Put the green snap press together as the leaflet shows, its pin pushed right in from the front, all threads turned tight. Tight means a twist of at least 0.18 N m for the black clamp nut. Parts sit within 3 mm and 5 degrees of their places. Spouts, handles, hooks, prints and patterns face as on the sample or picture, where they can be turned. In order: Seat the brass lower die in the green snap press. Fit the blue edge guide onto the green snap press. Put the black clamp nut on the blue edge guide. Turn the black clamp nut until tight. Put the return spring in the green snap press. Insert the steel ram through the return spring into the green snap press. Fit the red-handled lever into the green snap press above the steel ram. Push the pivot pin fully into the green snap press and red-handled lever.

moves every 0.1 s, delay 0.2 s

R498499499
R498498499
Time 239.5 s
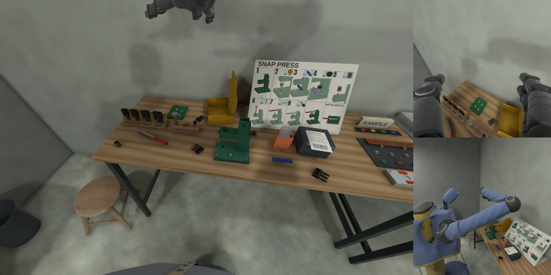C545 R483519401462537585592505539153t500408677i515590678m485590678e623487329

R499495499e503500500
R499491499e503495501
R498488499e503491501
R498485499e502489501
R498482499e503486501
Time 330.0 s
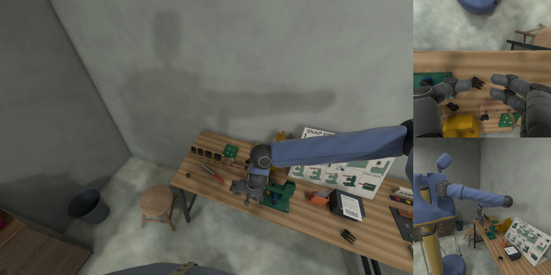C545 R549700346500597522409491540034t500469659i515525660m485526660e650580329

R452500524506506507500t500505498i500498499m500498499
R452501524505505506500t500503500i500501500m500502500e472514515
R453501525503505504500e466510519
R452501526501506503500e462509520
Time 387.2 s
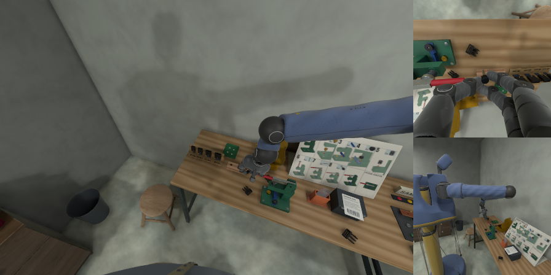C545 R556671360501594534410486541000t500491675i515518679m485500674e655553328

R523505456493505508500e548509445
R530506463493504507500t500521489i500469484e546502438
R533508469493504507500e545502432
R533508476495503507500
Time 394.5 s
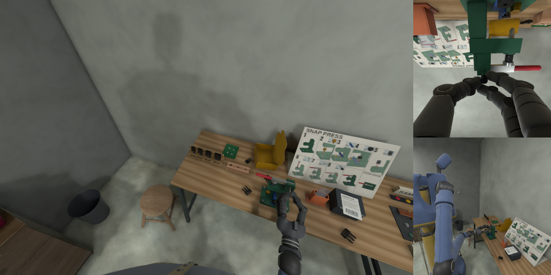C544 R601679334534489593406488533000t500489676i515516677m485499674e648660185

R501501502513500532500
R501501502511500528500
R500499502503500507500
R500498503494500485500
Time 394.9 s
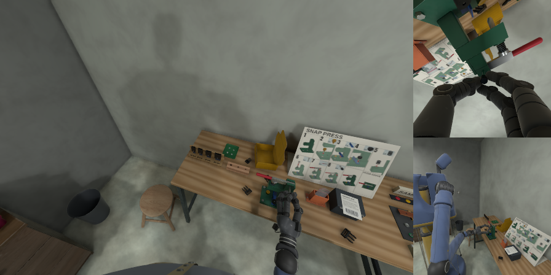C544 R602680335539490591423442526000t500489676i515516677m485499674e640664180

R500498503489500472500
R500497503488500468500
R500497504489500470500e517490508
R500498504490500474500e516491508
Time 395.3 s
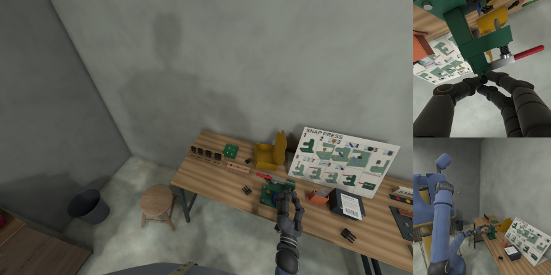C544 R602680335537489592412464531000t500489676i515516677m485499674e641664180

R500498503493500482500e511493505
R500498503497500490500
R500498503499500495500
hold
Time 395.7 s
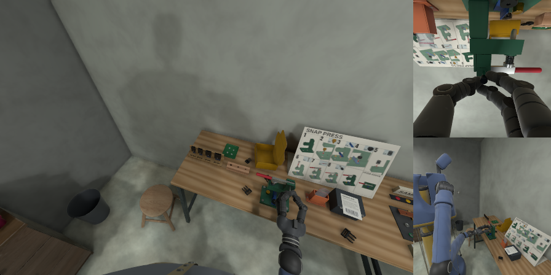C544 R601679336533489594406497533000t500489676i515516677m485499674e646660182

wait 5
R500499502t500511496i500483493m500494497
R500499501t500501500i500499500m500499500
R499498500t500499500i500501500m500501500
R498498499499501499500t500497500i500502500m500503500
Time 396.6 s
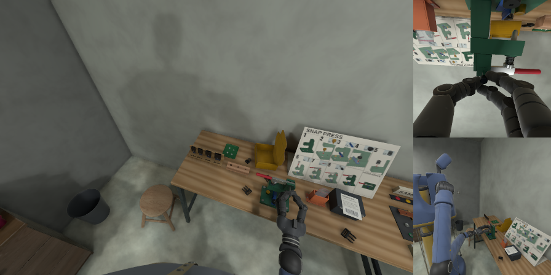C544 R601679336532489594405500533000t500489676i515516677m485499674e646660182

R496498495498504500500t500496499i500503499m500504499e489506493
R494499492497506501500t500492499i500507499m500513501e477512486
R489499492496507501500t500493500i500508500m500516503e464519483
R486499495496508501500i500504501m500515504e458523488
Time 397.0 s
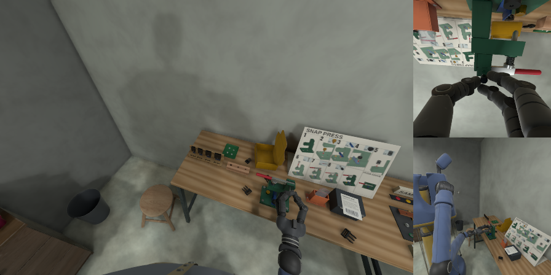C544 R601679335535490593406500535002t500486676i515519678m485501674e644662181

R485500500496509501500t500497501i500499501m500510503e451525491
R485501503497508501500i500495501e448525492
R487501504498506501500e460519497
R492501505498504501500i500497500m500502500e476512503
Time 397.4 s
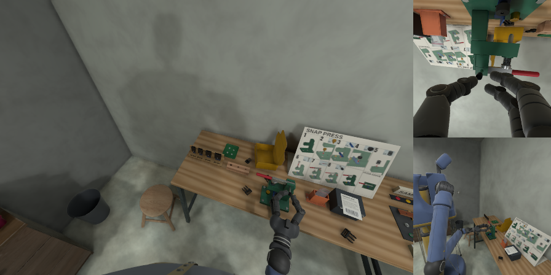C544 R597680333546497589411501546020t500479676i515525678m485517677e625672175

R497500507
R500500508
R502499510
R503499513
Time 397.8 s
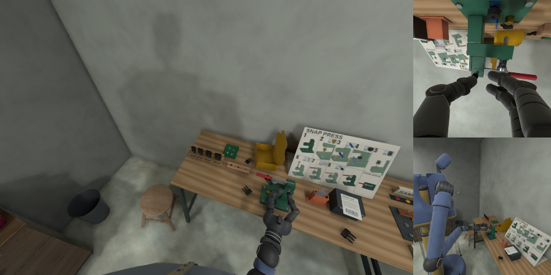C544 R593681335552500585415501552020t500478676i515521678m485520678e612678175

R504499514
R505499514
R504499515
R504500515
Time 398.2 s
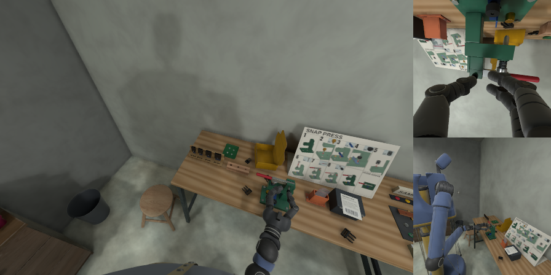C544 R594681339552500585415501552022t500477676i515521678m485520678e611680178

R504500514t500504500
R503500513
R502500511t500505499
R502500511t500506499
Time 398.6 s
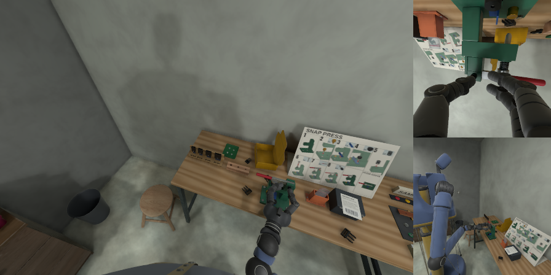C544 R596680343553500585415501553024t500475677i515521678m485520678e612681182

Rt500507499
Rt500508499
hold
Rt500509499
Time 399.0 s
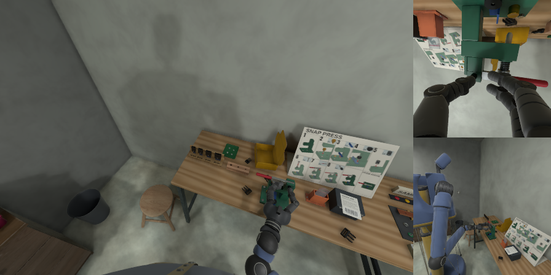C544 R597680344554500584416501554024t500475677i515521678m485520678e611682184

Rt500503500i500505500m500506500
R501500509t500493500i500514500m500514500
R500500506t500484500i500519500m500519500
R499500501t500482500
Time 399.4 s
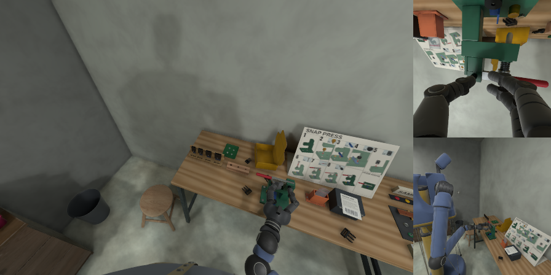C544 R597680344554500584416501554024t500475677i515521678m485521678e610682184

R499499494500497500500t500482500m500509500
R497497484500496500500t500488500
R494497475500495500500t500498500e522483479
R493496471501495500500t500503500e526479477
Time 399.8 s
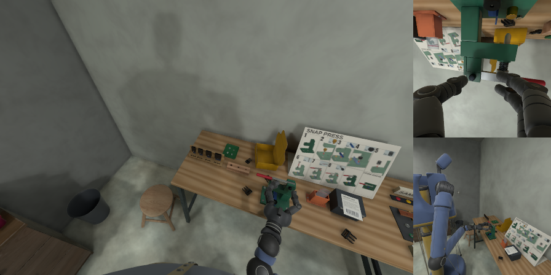C544 R596681342552500585415501552059t500458677i515539678m485539678e612680180

R494495471501494500500e526476475
R495495474500494499500t500503500e525476477
R496496478500495500500e523478482
R497497485500496500500
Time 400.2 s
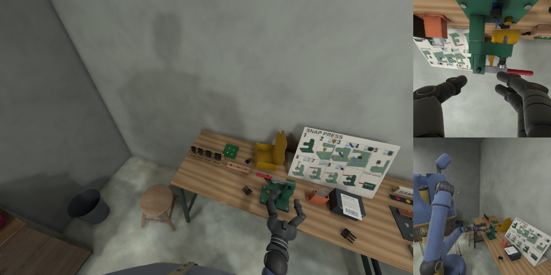C544 R594679330544500590410501544061t500457676i515540678m485540678e622672171

R498498491
R499499495
hold
R499499500
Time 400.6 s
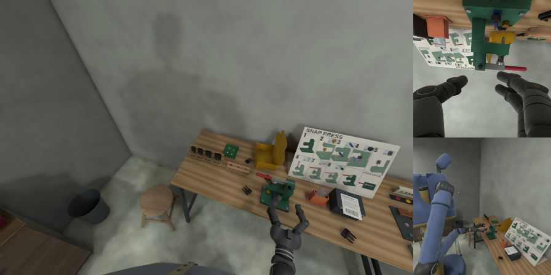C544 R592678324540500592408501540060t500458676i515540678m485540678e628665165

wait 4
R499499501
hold
hold
hold
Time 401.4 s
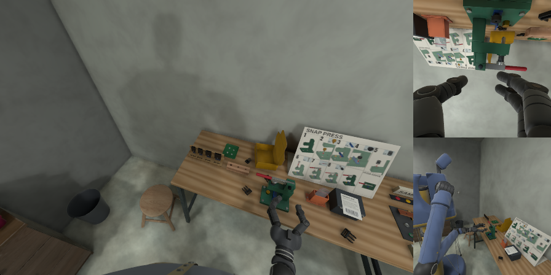C544 R593678324540500592408501540060t500458676i515540678m485540678e628665165

hold
hold
hold
hold
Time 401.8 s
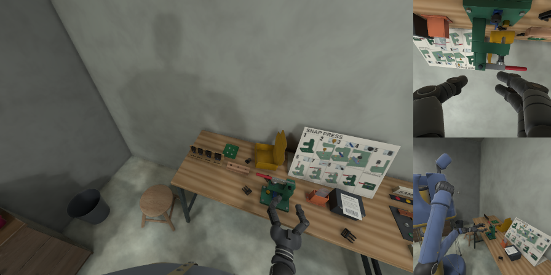C544 R593678324540500592408501540060t500458676i515540678m485540678e628665165

hold
hold
hold
hold
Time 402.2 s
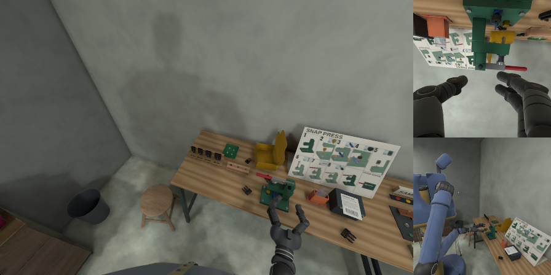C544 R593678324540500592408501540060t500458676i515540678m485540678e628665165

done
